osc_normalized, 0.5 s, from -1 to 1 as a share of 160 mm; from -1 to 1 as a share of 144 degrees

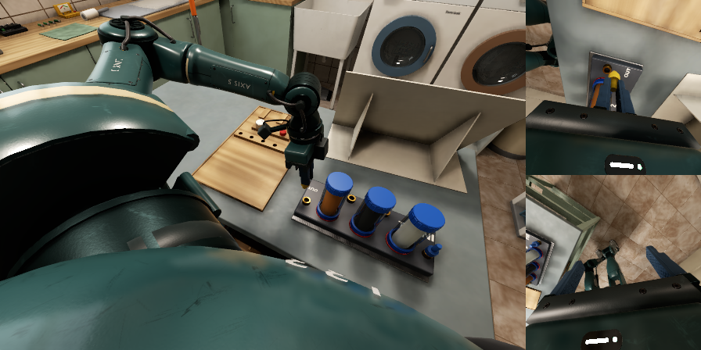R 327 -336 294, 1 -1 -100, -38 -92 1, 110. L 384 253 111, 8 -18 -98, 93 37 1, 11. Base. Head 50 49. Camera 79 59 519, 42 50 -76, 76 -65 0

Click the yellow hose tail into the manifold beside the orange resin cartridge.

[0.000, 0.000, 0.000, 0.000, 0.000, 0.000, -1.00, -0.041, -0.085, -0.088, 0.002, -0.001, 0.030, 1.00, 0.000, 0.000, 0.000, 0.000, 0.000]
